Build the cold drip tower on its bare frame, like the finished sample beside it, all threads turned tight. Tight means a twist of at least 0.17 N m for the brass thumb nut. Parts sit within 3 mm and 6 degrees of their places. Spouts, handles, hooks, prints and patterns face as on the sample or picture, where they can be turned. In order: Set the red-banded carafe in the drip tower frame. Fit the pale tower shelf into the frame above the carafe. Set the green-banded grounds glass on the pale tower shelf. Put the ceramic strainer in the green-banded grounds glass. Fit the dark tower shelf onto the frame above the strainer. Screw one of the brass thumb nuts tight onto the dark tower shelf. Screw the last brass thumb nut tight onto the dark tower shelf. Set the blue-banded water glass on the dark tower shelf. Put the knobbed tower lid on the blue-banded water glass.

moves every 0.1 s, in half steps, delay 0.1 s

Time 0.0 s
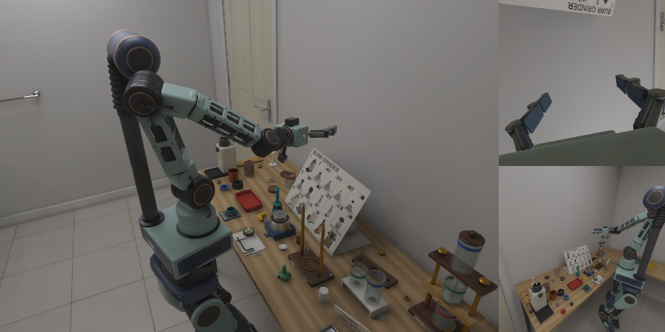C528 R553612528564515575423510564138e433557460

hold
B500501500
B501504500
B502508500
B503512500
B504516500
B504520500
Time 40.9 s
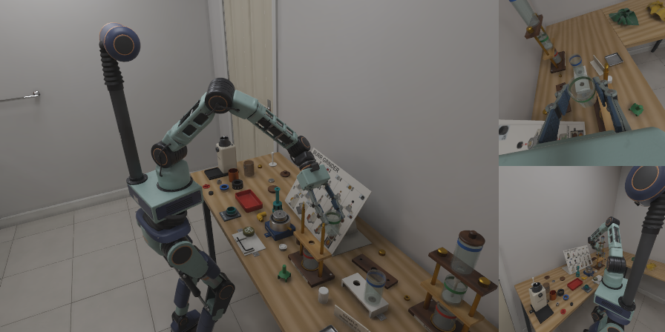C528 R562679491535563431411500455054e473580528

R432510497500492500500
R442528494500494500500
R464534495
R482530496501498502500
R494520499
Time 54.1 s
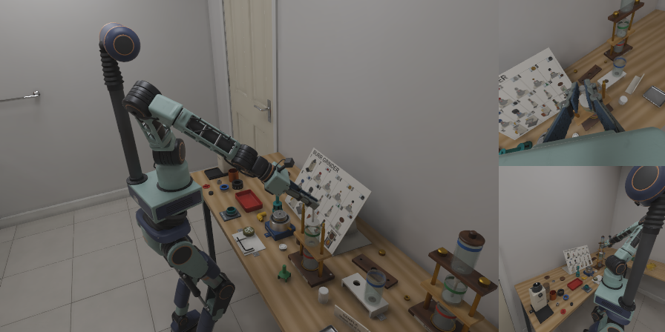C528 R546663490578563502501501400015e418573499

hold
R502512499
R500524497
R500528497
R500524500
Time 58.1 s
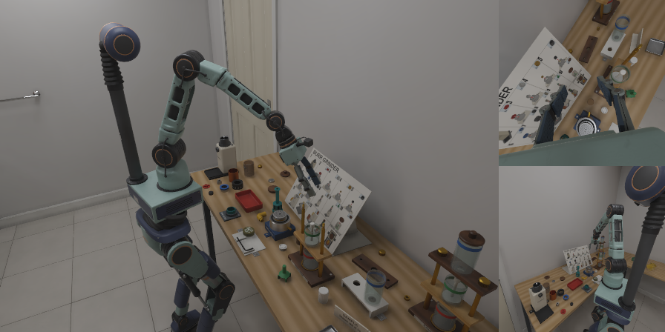C528 R552668521545587480461499408072e448559550

R500500503502500499500
hold
R501500502500500500500
R500500500 B500498500
B499495500
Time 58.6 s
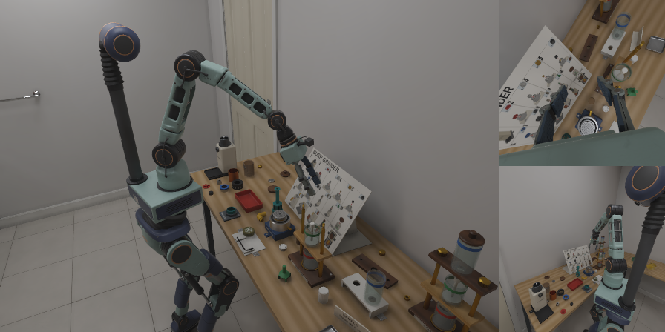C528 R552668521545587480461499408072e448559550

B498492500
B497489500
B496485500
B496482500
B495479500
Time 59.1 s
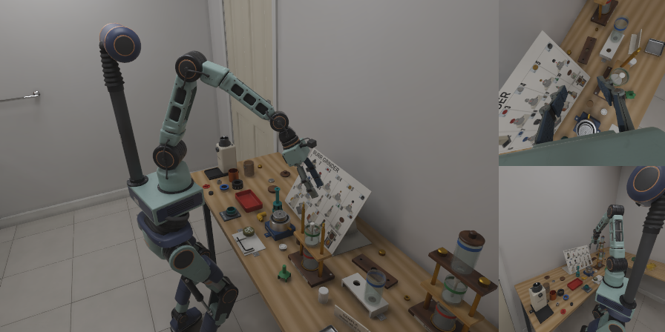C528 R555668516545587480461499408072e451559543

B494476500
B494474500
B493471500
B493469500
B492467501
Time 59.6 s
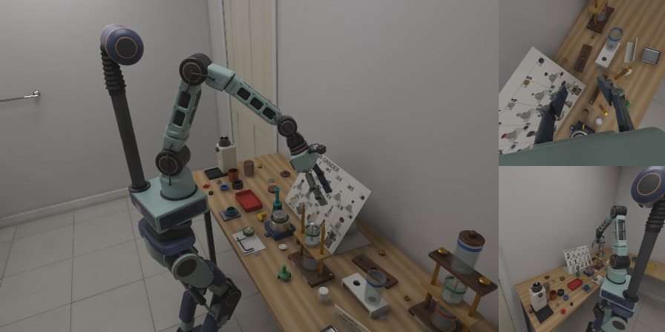C528 R560668504545587480461499408072e456559533

B492466501
B492464500
B491463500
B491463500
B491462500
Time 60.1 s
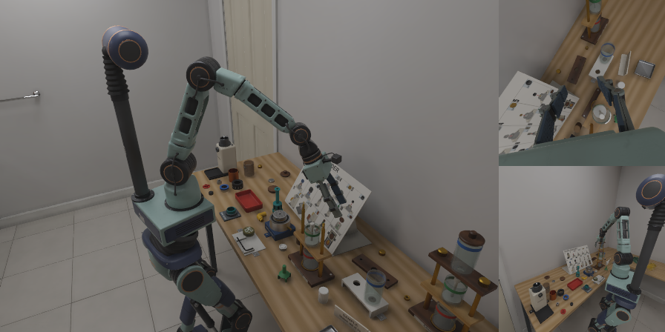C528 R569668486545587480461499408072e464559515

B491461500
B491461500
B491462500
B491463500
B492464500
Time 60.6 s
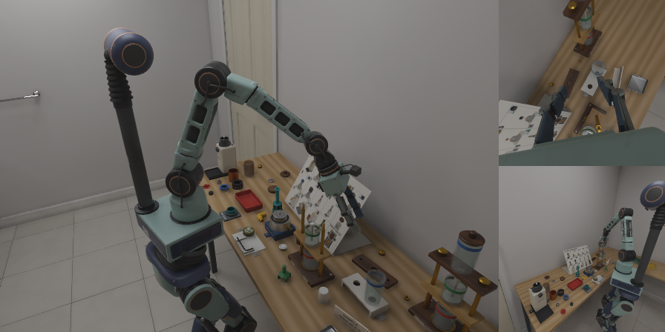C528 R578668466545587480461499408072e474559495

B492465501
B492467501
B492469500
B493471500
B494473500
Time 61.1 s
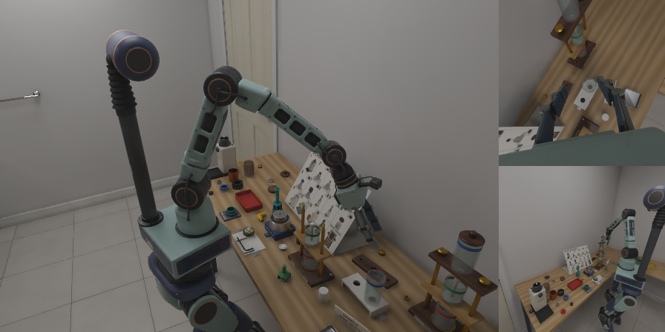C528 R586668449545587480461499408072e482559477

B494475500
B495478500
B496481500
B496484500
B497487500
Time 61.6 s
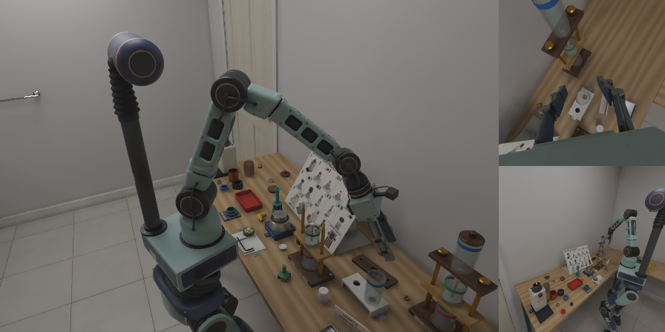C528 R592668437545587480461499408072e488559465

B498491500
B499494500
hold
hold
hold
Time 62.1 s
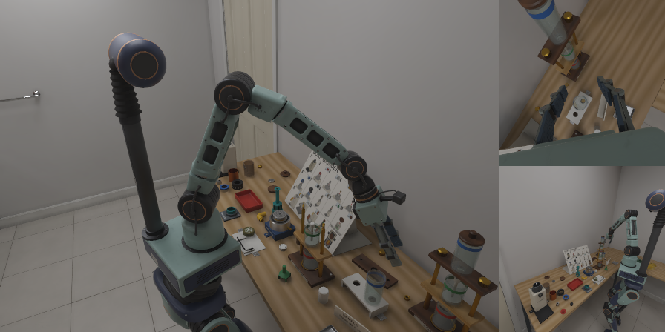C528 R594668433545587480461499408072e490559461

hold
hold
R503512513502504503500
R506524528503510508500
R511542544504516512500
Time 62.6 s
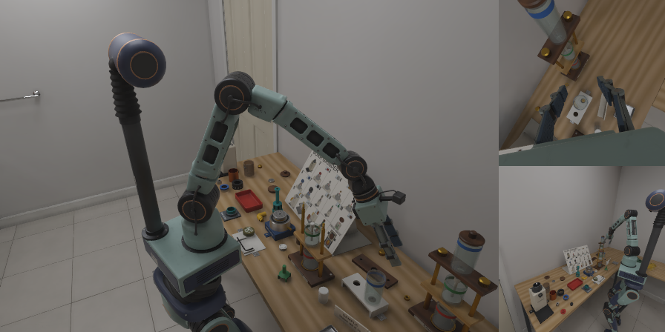C528 R594669434544588481460500408072e491559462

R512554559508522514500
R513564570509524516500
R514568575511526517500
R515570579513526517500
R515570576515526516500
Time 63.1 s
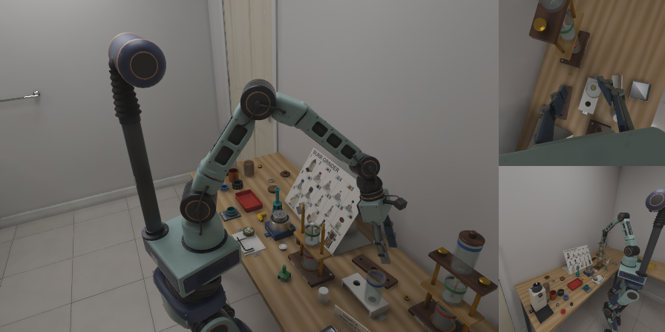C528 R597684450527594480442499418072e506567469

R514570575515526516500
R514572575518526517500
R514574575519526515500
R513576570518524514500
R511576560517520512500
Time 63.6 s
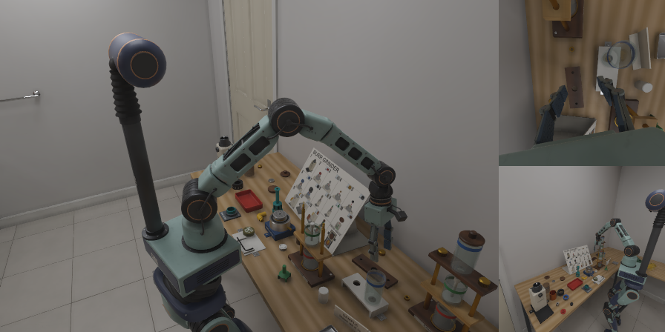C528 R601703471507599490423499436072e524583475

R508572547514516509500
R505556526511510504500
R504540512506504501500
R501520502
R500506500
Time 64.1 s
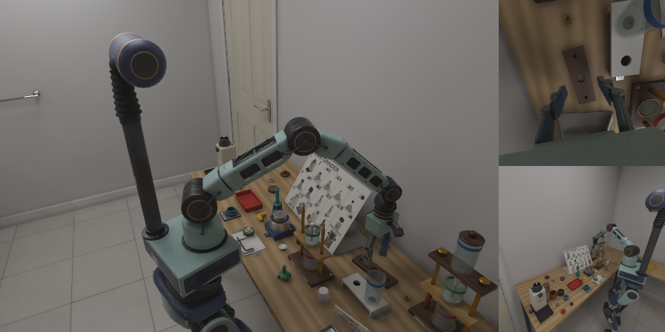C528 R603721482498600500416498446072e535598476

hold
hold
R502516499500502500500
R502534499
R502546499
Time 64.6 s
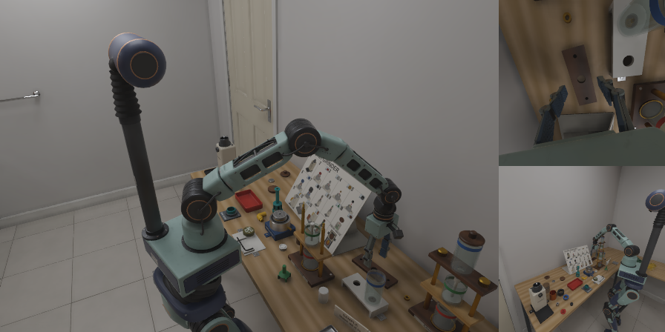C528 R604722482499600500415499447072e535599476

R503546500502500499500e516528491
R500538500
R500526500
R500512500
hold
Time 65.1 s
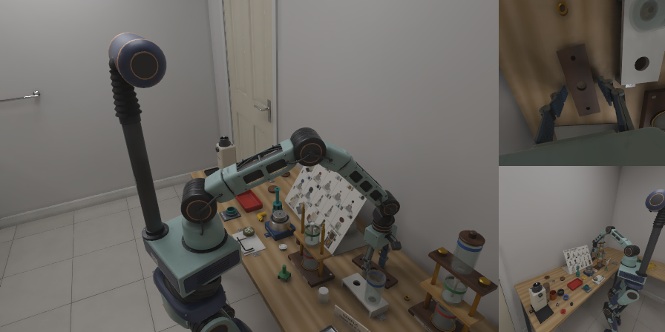C528 R604733482499600501415499447072e538605475

hold
R500500500500500500472
hold
hold
hold
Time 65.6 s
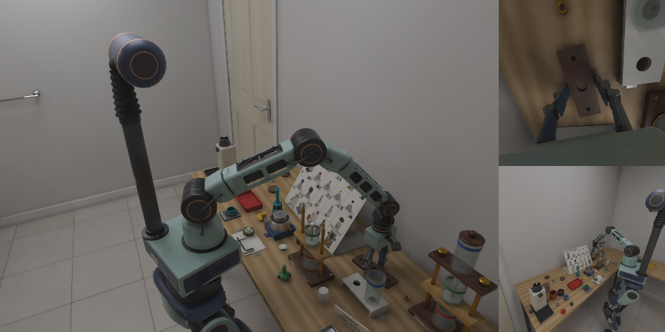C528 R604734482499600501415499447056e539606475

hold
hold
hold
hold
R500482500
R500462500
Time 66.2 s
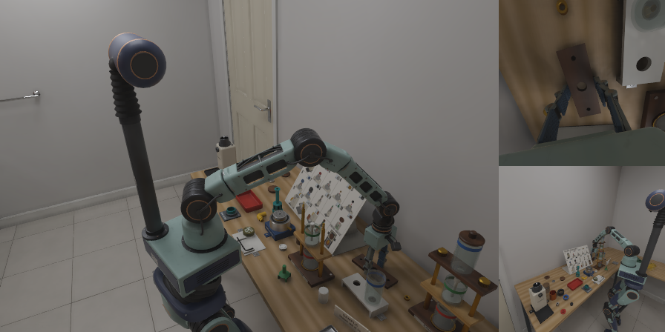C528 R604733482499600501415499447055e539606475

R496438498
R488424497
R475410497500502500500
R461406495
R452404496500504503500
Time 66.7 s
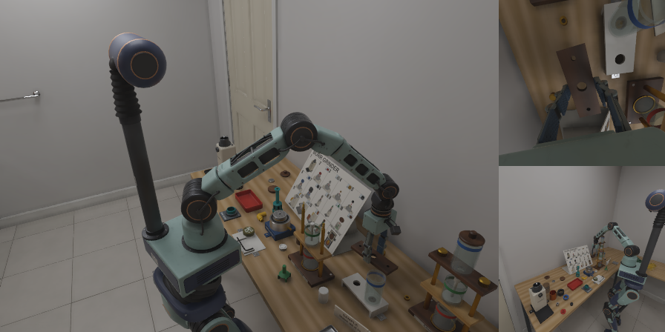C528 R600714481500600501415500448055e531593475

R447406500500504503500
R446410506
R443412508500504503500
R440412511
R437414510500504500500
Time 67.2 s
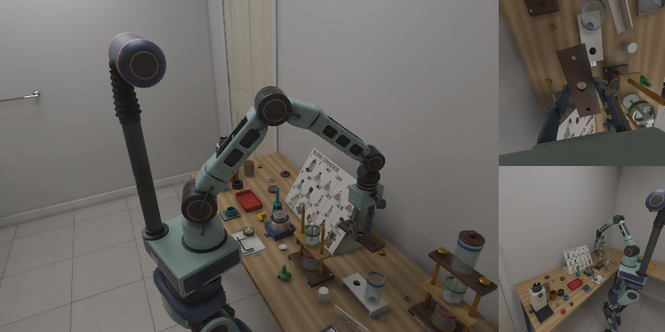C528 R585688482499600501413499450055e513573475

R434416510500504500500
R429422509500504503500
R422432507500504503500
R413444501500504503500
R404460496501506502500
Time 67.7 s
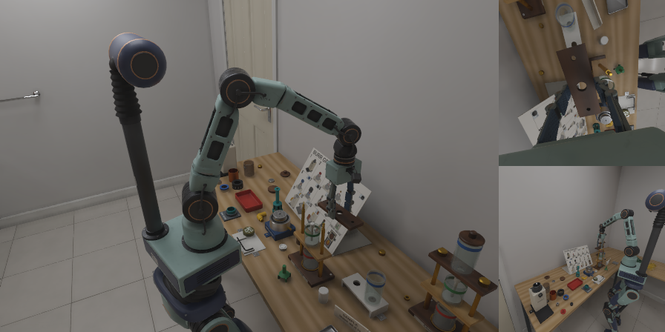C528 R565667484500600500411500454055e490559473

R401476495
R400488494500504503500
R406496492500504503500
R426502496
R451506502500502503500
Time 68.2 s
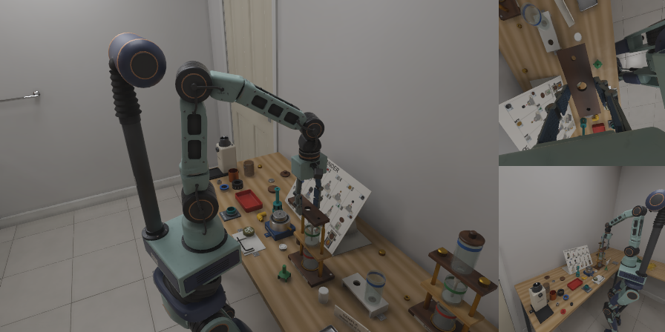C528 R537663482500600501410500457055e460553468

R483510508
R507510512
R512506509
hold
hold
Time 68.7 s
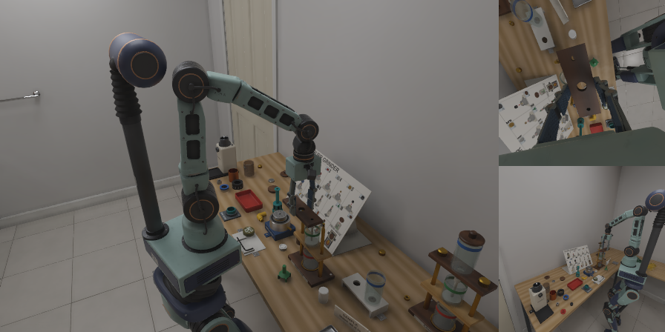C528 R536664484498600500409499458055e461553468

R514502505
R527504512
R538506516500502500500
R542506518
R535510516500500497500
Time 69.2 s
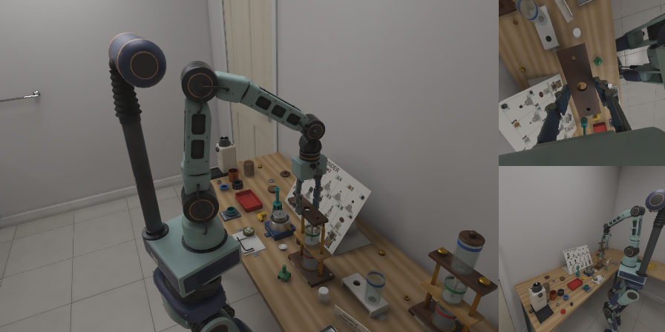C528 R542665487498600500409499459055e466553470

R527516512
R512526506
R504534502
R500530500
R499522498
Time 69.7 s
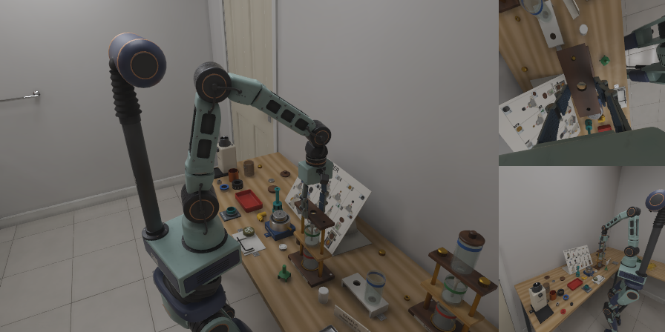C528 R547672489499600500409500459055e474554472

R499518498
R500516500
R500510500
hold
hold
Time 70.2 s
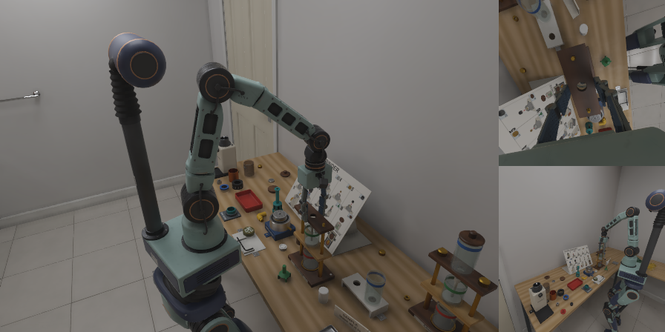C528 R547675489500600500409500459055e477555472

hold
R500500500500500500500
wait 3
R500500500500500500513
hold
hold
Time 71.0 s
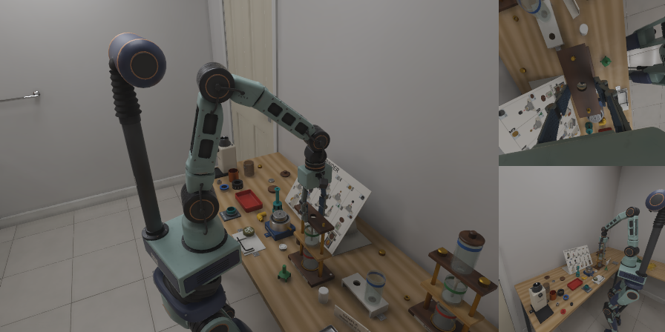C528 R547675489500600499409500459056e476555472

hold
R500494500
R500480500501500502500
R503466500501498502500
R506454501501496502500
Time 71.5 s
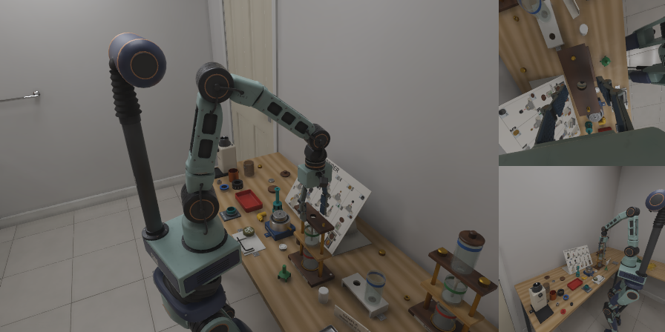C528 R547673489500600500409500459068e476555472

R517456502500488500500
R540470502500474500500
R561490504500460500500
R582510505500446500500
R592524505500438500500
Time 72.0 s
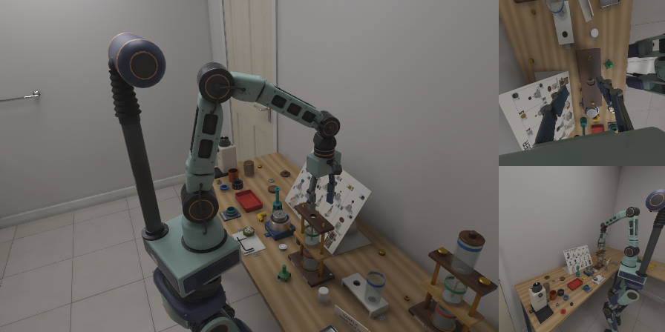C528 R555664490499600501419500441068e479555473

R595536506500436500500
R594544504499434498474
R589550505500434497500
R588554506500434497500
R585558506500434497500
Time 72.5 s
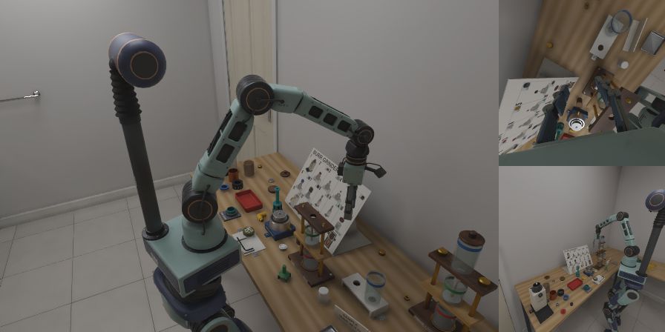C528 R581675491498600501468500405057e504566475

R583562507500434497500
R583562507500438497500
R582562505502442499500
R584562504500442497500
R582562505500442497500
